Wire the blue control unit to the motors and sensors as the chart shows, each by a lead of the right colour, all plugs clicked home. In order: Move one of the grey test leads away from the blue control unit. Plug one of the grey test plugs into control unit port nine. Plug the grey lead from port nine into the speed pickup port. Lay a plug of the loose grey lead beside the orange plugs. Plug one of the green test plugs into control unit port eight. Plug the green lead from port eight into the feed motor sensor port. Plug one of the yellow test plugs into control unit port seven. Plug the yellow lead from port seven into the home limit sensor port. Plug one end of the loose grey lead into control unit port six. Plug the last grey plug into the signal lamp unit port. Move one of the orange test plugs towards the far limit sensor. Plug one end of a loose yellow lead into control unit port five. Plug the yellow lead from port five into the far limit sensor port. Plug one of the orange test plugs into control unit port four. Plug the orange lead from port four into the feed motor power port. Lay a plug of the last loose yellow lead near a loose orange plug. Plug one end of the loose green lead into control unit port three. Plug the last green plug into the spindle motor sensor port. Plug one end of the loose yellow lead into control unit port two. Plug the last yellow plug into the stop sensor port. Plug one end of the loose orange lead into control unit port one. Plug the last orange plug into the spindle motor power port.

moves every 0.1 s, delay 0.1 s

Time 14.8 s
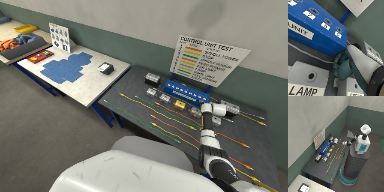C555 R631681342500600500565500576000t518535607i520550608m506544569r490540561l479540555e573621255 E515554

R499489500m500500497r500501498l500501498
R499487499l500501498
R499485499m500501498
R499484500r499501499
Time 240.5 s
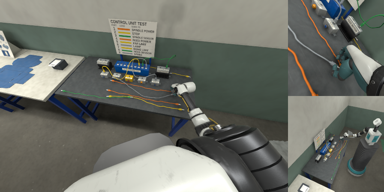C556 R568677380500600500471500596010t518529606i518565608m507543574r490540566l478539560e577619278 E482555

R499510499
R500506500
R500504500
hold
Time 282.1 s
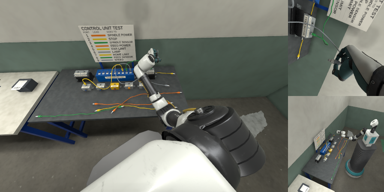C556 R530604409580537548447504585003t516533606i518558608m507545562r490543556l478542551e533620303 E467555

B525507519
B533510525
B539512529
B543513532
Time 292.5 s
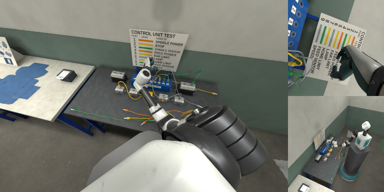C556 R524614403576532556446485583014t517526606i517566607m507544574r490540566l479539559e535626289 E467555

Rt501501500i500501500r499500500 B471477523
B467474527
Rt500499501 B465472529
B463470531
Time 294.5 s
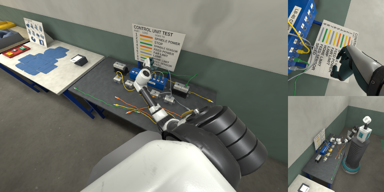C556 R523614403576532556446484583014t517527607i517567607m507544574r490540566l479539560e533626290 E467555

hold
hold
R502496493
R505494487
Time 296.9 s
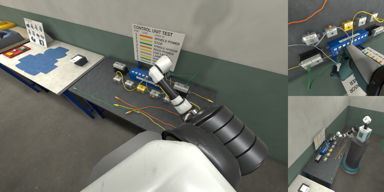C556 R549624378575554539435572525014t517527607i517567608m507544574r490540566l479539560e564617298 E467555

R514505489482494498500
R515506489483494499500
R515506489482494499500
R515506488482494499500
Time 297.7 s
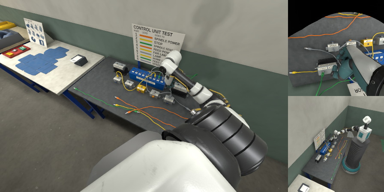C556 R563631367569570519436571471014t517527607i517567608m507544574r490540566l479539560e587596305 E467555

R518508486483494504500
R519508485483495506500
R521508485483496508500
R521508485483496509500
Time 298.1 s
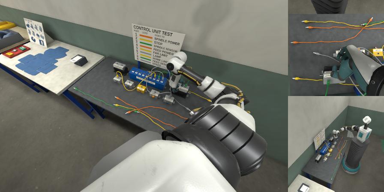C556 R570635361564577507435559452014t517527607i517567608m507544574r490540566l479539560e594588305 E467555

R522509484484496510500
R523509483485496511500
R524509482487496512500
R525510482488497514500
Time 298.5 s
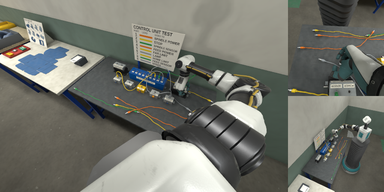C556 R580641353550586491431533436014t517527607i517567608m507544574r490540566l479539560e602570306 E467555

R525511482489498515500
R524512483491498515500
R519519486494498512500
R513526490496499509500
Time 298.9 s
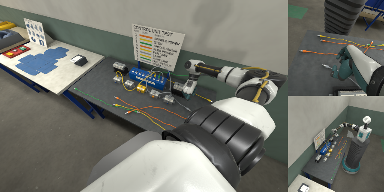C556 R590648346531593481429510431014t517527607i517567608m507544574r490540566l479539560e603566305 E467555

R506536493
R502540496
R498540498
R497536499
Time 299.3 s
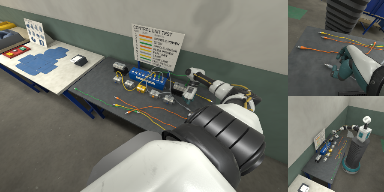C556 R592662344527594479428505430014t517527607i517567608m507544574r490540566l479539560e598583302 E467555

R497528499500499499500
R498520499
R499509499
hold
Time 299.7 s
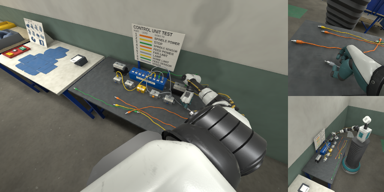C556 R591674344527594479429505430014t517527607i517567608m507544574r490540566l479539560e588598301 E467555

hold
R499498499
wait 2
R503503496t500502499i500498499
R506508494500499500500t501506498i501495498m500500498r500501498l500500498
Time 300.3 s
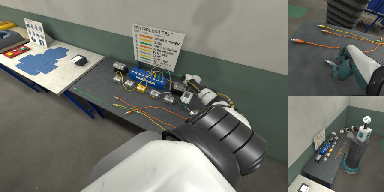C556 R591674344528594479429505430014t517527607i517567607m507544574r490540566l479539560e588598301 E467555

R505511494t500503499i500498499m499500500r501500500l500499500
R502511496t501505499i501495499m500500498r500501498l500500498
R500510498t500498501i500502501m500500501r500500501l500500501
R499508499
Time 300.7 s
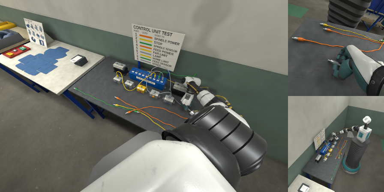C556 R594680342528594479430505429006t518532605i518562606m506544573r490540565l479539558e585601301 E467555

R498506499
R498504499500499500500i499501501m500500501
hold
R499499498
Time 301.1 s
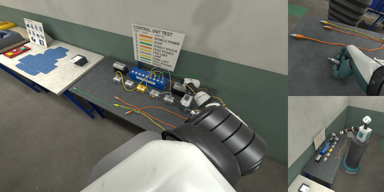C556 R594683342528594479430505429011t518529606i518565607m506544574r490540566l478539560e582603302 E467555

hold
R499499499t500505501i501496501
hold
Rt500504500i501496501
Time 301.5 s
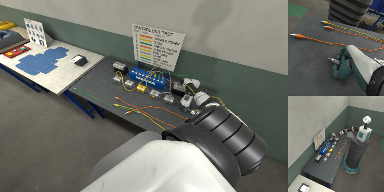C556 R594683342527594479430505429007t518531607i518563608m506544574r490540566l478539560e582603302 E467555

Ri500495500
Rt501506496i501492496m500500499r500500499l501500499
Rt502515491i503485491m500500497r500500497l501500497
Rt503523485i504480486
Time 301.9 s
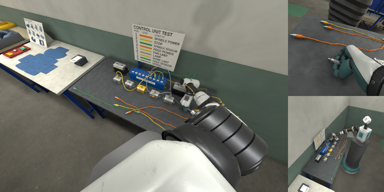C556 R594683342528594479430505429004t518533607i518560607m506544574r490540566l479539559e582603303 E467555

Rt502518490i503484491m500500497r500500497l501500497
Rt502514493i503486494m500500497r500500497l501500498
Rt501509495i501490496m500500497l501500498
Rt501511494m500500497r500500497l500500498
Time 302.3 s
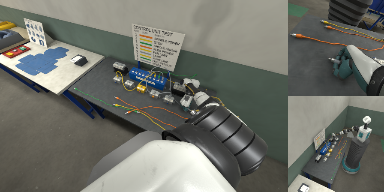C556 R594683342528594479430505429002t518534606i518559607m506544570r490540562l479539555e582603302 E467555

Rt501510495i502491496m500500497l500500498
Rm500500497r500501497l500500498
Rm500500497r500501497l500501498
Rm500500497
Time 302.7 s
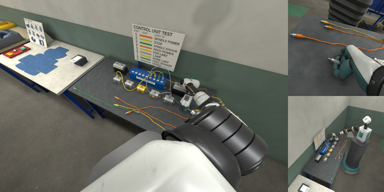C556 R594683342528594479430505429003t518534606i519559607m507544566r490540558l479539553e582603302 E467555

R499496498
R499494498m500501498r500501499l500501499
R499492499
R499491499
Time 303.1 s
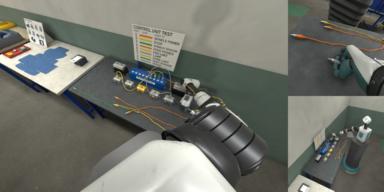C556 R593682342528594479430505429003t518534606i519559607m507544563r490541557l478541552e583603302 E467555

R499490499r499502499l500501500
R499490499
R499490499
R499492499
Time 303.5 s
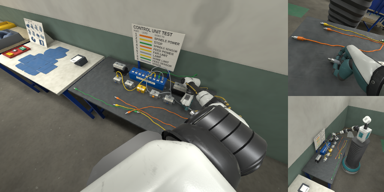C556 R593679342528594479430505429003t518534606i519559607m507545562r490543556l478542551e587600301 E467555

hold
hold
hold
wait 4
R496495494
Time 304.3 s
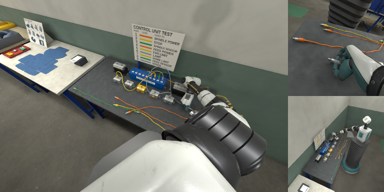C556 R593678342528594479430505429003t518534606i519559607m507545562r490543556l478542551e587600301 E467555

R494492488
R493489482501500500500
R491487479t501512494i501489494
R489485478t502512494
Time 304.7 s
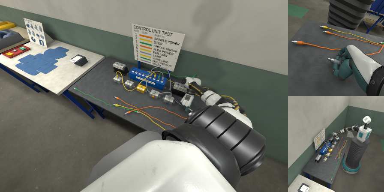C556 R591675337528594480430506429003t518534606i519559607m507545562r490543556l478542551e597592295 E467555

R488485480501501499500t502514492i502487493
R487485487503503496500t502516491i503485492
R485485494505505493500t503519489i504483490
R482485501507506490500t503521487i504482488
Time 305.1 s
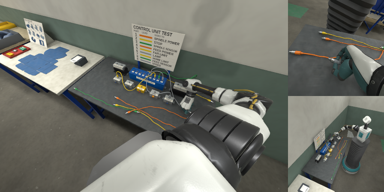C556 R587670331530594482429509430003t518534606i518558607m507545562r490543556l478542551e604580296 E467555

R480486506509507487500t502517490i503485491l500500499
R480486509511507487500t501513493i502489494m500501499r500501499
R480486509511508488500t501510495i501491496
R480487509512508488500i502491496
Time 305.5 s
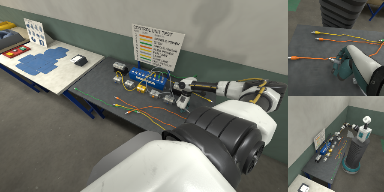C556 R580665333545589489426530439003t518534606i518558607m507545562r490543556l478542550e606567300 E467555

R480488508512508489500m500500501
R480488509513509489500
R481489509513509490500
R481490509514509491500t501511494i501489494r500499501l501500501
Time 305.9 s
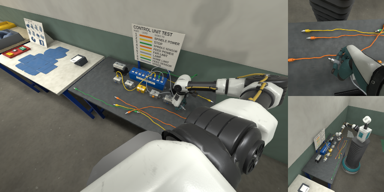C556 R573659337559581498427552455004t518534606i519559607m506546562r490544555l478542550e606567301 E467555

R481490509514508491500t501510495i501490495
R480490509515508491500t501511494i502489494
R480491509515508492500t502514493i503487493
R480491510516508493500t502516491i503485491
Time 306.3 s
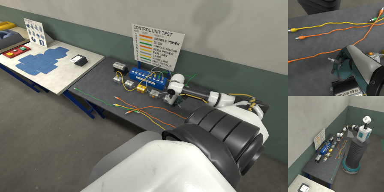C556 R564655342570571506431569480004t518534606i519559607m506546563r490543556l478542551e598595289 E467555

R480492510516508493500t503519489i504483489
R480492510516508494500t503521487i504482487
R480493509516508494500t503523486i505480486
R481493509516508495500
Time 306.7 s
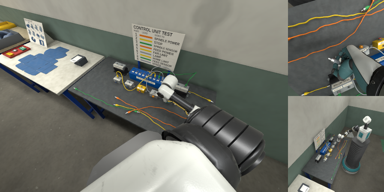C556 R557651347577563512436577505003t518534606i519558606m506546563r490543556l478542551e578618280 E467555

R480494509517507495500
R481494510518506496500t503521487i504482488
R481495510517506497500i504481488
R481495510518506498500t503522486i505480487
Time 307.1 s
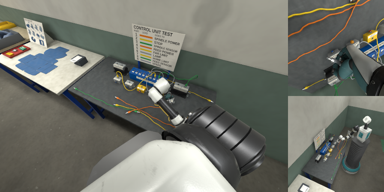C556 R549649351582555518442575531003t518534606i519558606m506546563r490543556l478542551e558628273 E467555

R481495510518506498500
R481495510518505499500
R480496510518505500500t502521487i504481488
R480496510519504501500
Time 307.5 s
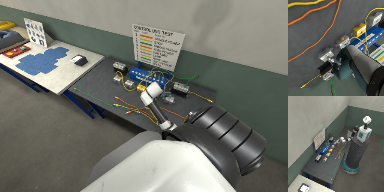C556 R542647356584549524447565554003t518535606i519558606m506546563r490543556l478542551e543631267 E467555

R481497509518504501500t502517490i503484490m500500499r500501499l500500499
R488498506512502501500t502517491i503485491
Rt502516491
R499499500t502512494i502489494
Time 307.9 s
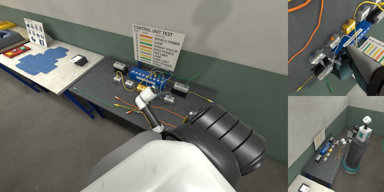C556 R536646360585544529449552569003t517534606i519558607m506546562r490544555l478542550e537632263 E467555

Rt502510495i502491495
hold
Rm500500501l500500501
hold
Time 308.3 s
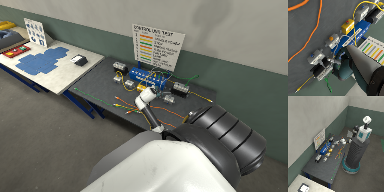C556 R536646360585544529449552569003t517534606i521559607m506546562r490544555l478542550e537632262 E467555

R499498499500500499500
hold
R499499500500500500500
R500500501499502502500
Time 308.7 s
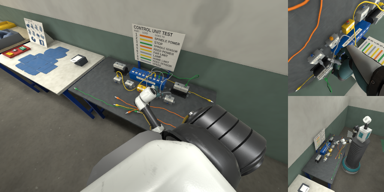C556 R536646359585544529449552569003t518534606i520559607m506546563r490544555l478542551e537632262 E467555

R501501503498504503500
R502501504496506503500
R503501505495507504500
R503501504495506504500
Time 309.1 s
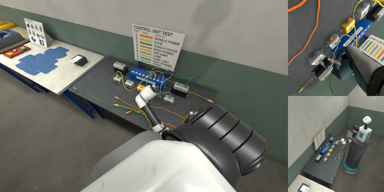C556 R537647361585548522452553570003t518534606i520559607m506546563r490544555l478542551e538631268 E467555

R502500503496505504500
R500499501498503502500
hold
R499499499
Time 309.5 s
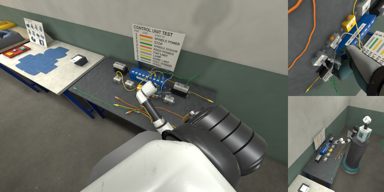C556 R538648361584553514454554570003t518534606i520559607m506546563r490544555l478542551e539631272 E467555

hold
hold
hold
R500499500
R500500500
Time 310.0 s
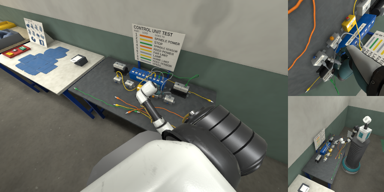C556 R538648361584553514454554570003t518534606i520559607m506546563r490544555l478542551e539631272 E467555

hold
hold
Rt503511495i500491496l501500500
hold
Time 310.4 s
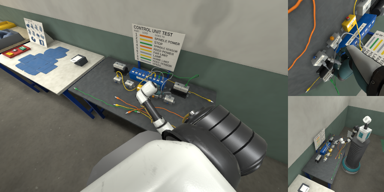C556 R538649362584553514454554570004t518534606i520559607m506546563r490544555l478542551e539631272 E467555

R499491500502501500500
R499479502505502500500
R498466504509504499500
R498457506513505498500
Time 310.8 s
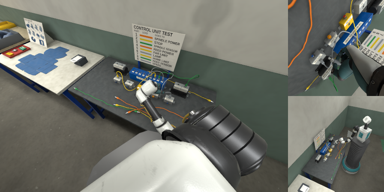C556 R538641363584552515456549575004t519534606i519559607m506546563r490544555l478542551e538631273 E467555

R496457508516505498500
R493465508517504498500
R490477508518502498500t502513493i502489494r500499500
R487491507519500498500t502516491i503487492
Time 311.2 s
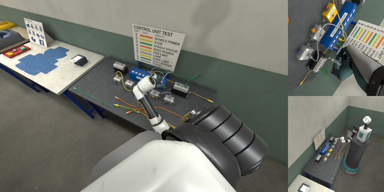C556 R536627367586545522462530587004t519534606i519559607m506546563r490544555l478542551e532631273 E467555

R486502506517498499500t502518490i503484491
R489505503510498499500t502520488i504483489
R495503500t502522486i504481488
Rt503523485i505480487
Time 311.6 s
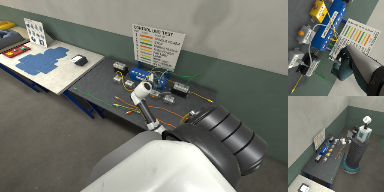C556 R532628369587540530461517590003t519535606i518558607m506546563r490543556l478542551e530631268 E467555

Rt502519489i504483490r500501500
Rt502514492i503487493m500500498r500501499l500500499
Rt501510495i502491496
Rm500500499
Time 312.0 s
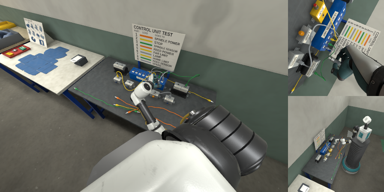C556 R532628369587540530461517590003t520534606i518559607m506546561r490544555l478542550e530631268 E467555

Rt500510495m500500501
R499498499
hold
hold
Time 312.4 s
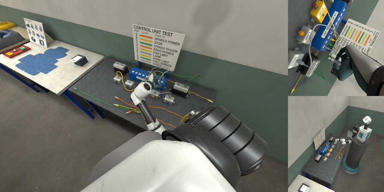C556 R532628369587540530461517590004t519534606i519559607m506546562r490544555l478542550e530631268 E467555

hold
R503496503499500503500
R506494506497500505500
R508493509496499506500t501511494i501489494r500500501l501500501
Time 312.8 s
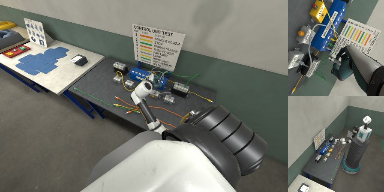C556 R533627370586542530460517590004t519534606i519559607m506546562r490544555l478542550e531631269 E467555

R507494508495499506500t501510495i501490495
R503495504
Ri502491495
hold
